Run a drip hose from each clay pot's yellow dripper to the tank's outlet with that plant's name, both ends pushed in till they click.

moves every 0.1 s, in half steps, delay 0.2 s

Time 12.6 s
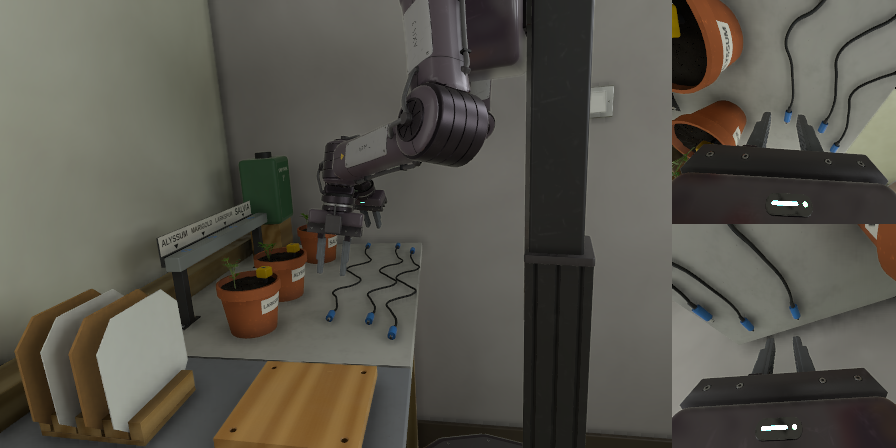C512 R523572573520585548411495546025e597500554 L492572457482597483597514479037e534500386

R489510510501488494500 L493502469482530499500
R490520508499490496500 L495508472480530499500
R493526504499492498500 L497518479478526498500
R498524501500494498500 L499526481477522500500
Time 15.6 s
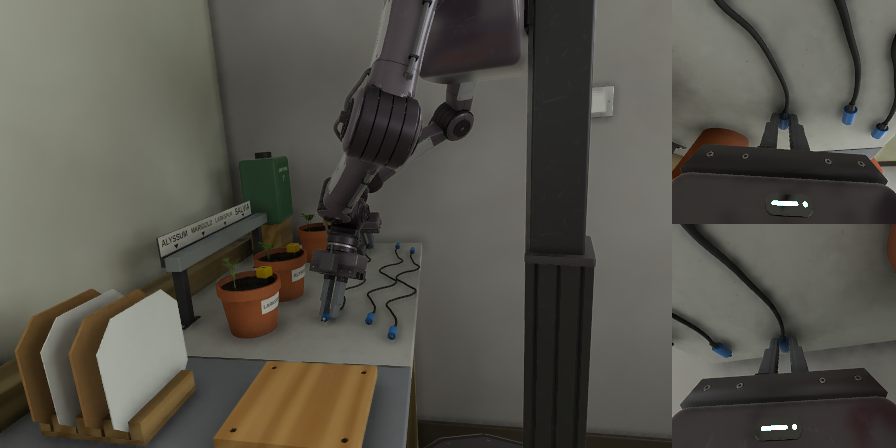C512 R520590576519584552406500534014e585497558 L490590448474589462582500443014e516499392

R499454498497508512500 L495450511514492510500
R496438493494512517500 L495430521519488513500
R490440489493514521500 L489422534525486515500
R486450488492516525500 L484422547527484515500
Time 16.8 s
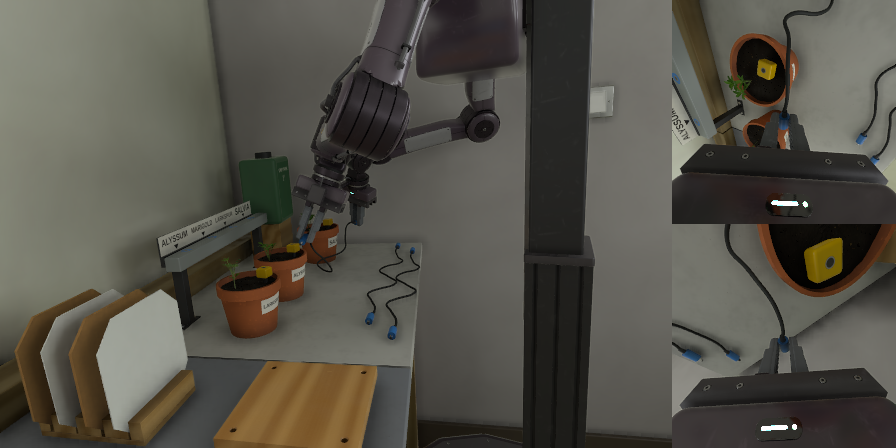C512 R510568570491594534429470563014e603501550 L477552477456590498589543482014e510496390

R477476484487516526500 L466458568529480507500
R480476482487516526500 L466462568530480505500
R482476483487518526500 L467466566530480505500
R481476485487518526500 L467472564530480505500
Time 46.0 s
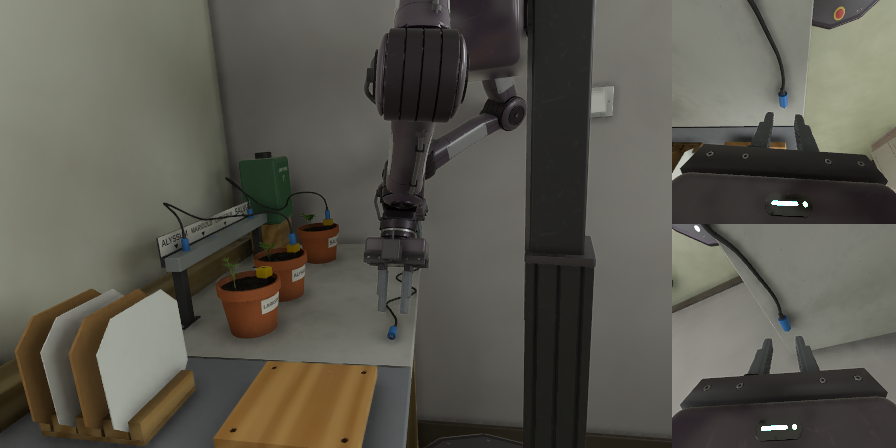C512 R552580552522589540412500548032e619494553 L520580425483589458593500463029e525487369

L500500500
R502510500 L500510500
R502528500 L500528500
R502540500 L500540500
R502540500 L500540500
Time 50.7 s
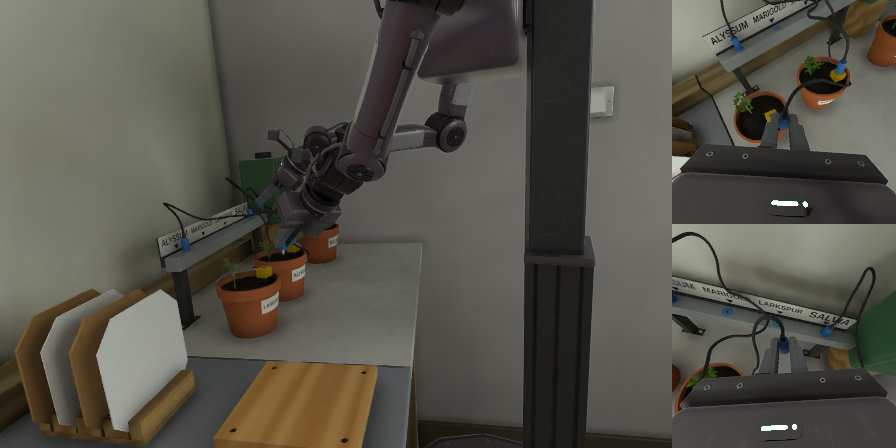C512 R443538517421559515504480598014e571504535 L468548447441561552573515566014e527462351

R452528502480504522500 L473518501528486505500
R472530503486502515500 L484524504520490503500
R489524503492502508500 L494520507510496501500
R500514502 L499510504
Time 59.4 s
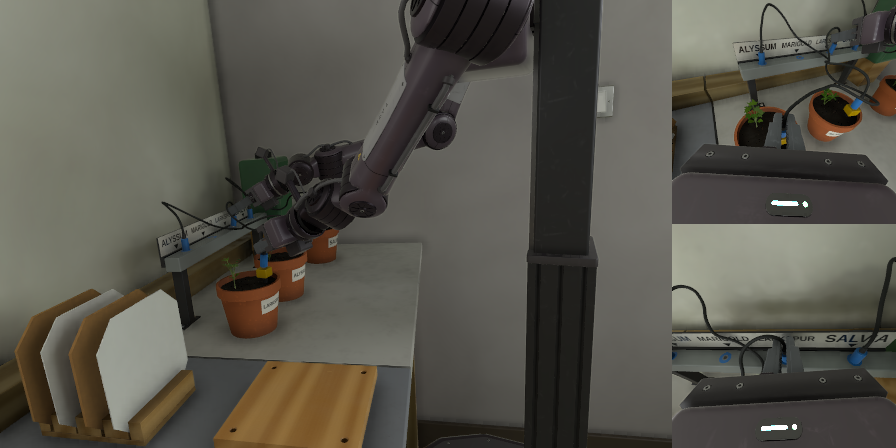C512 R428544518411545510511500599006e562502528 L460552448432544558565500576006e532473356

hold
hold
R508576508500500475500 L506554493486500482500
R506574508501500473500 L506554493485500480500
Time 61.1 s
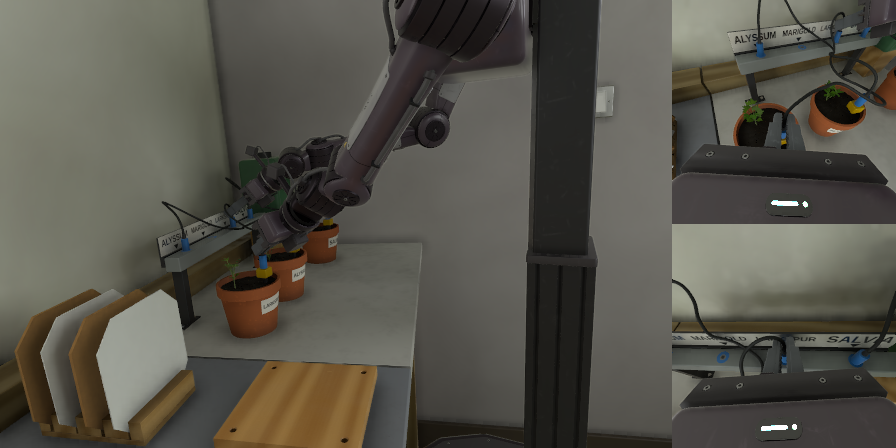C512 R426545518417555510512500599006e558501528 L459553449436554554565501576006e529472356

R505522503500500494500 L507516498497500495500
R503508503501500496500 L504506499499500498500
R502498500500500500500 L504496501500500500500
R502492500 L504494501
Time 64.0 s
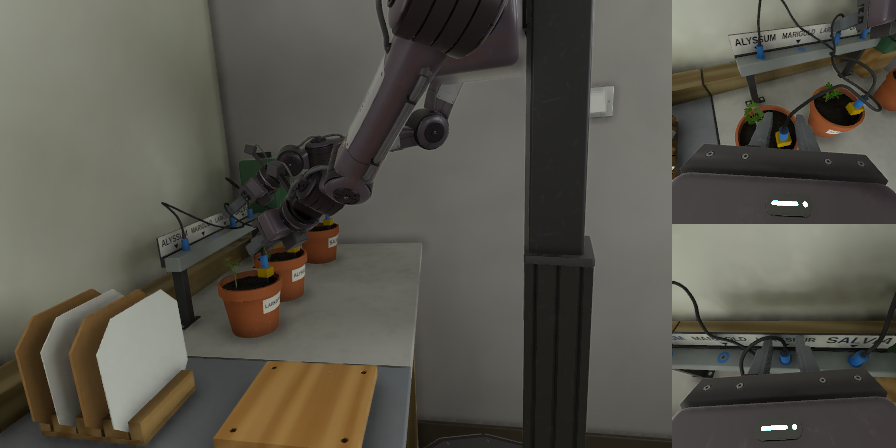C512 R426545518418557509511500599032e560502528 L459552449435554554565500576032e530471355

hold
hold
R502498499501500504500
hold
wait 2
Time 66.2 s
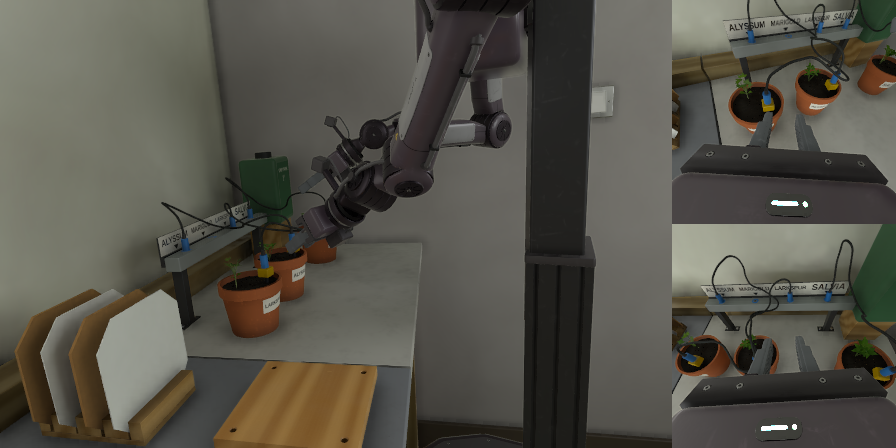C512 R480532506417555510511500599032e606505537 L480551444435554554565501576032e538465352

R502500500
L502498500
hold
hold
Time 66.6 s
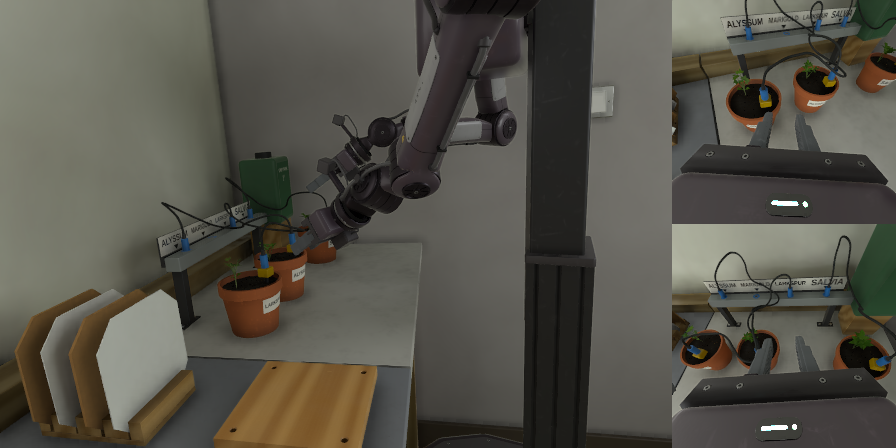C512 R482532505417555510512500599032e607504537 L481552444435554554565500576032e539465352

hold
hold
hold
hold
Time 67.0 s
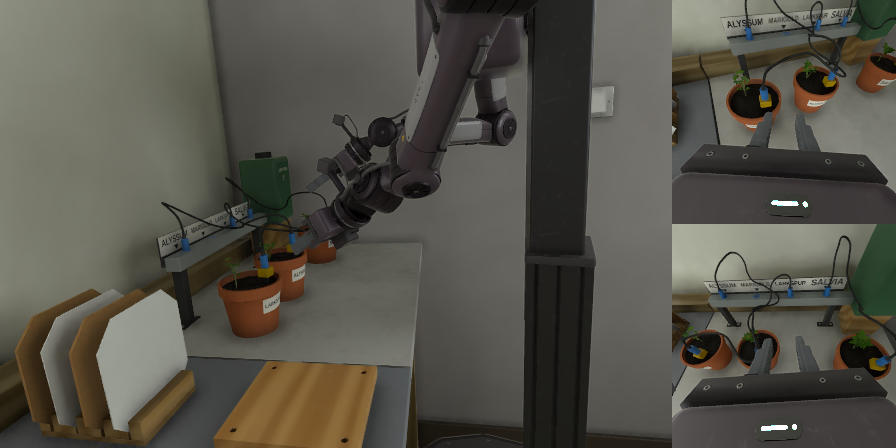C512 R482532505417555510512500599032e607504537 L481552444435554554565500576032e539465352

hold
hold
hold
hold
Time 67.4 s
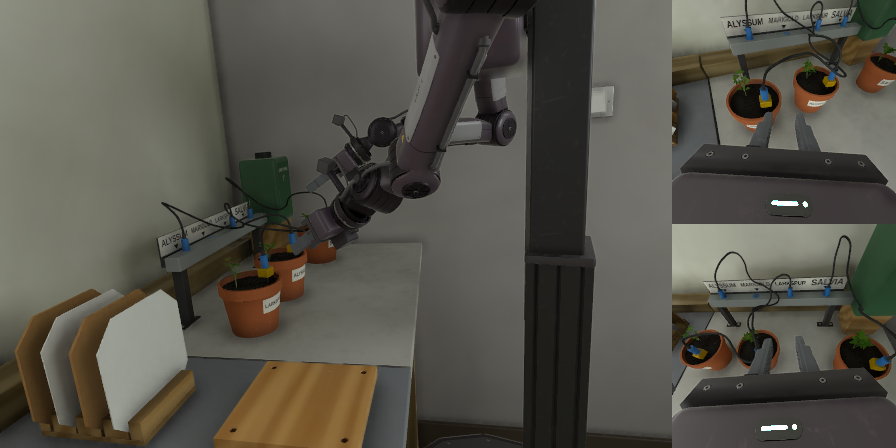C512 R482532505417555510512500599032e607505537 L481552444435554554565500576032e539465352

hold
hold
hold
hold
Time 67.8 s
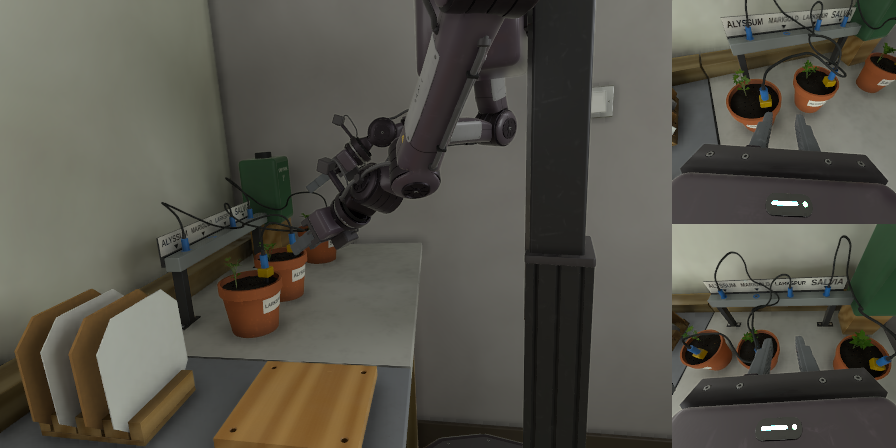C512 R482532505417555510512500599032e607505537 L481552444435554554565500576032e539465352

done
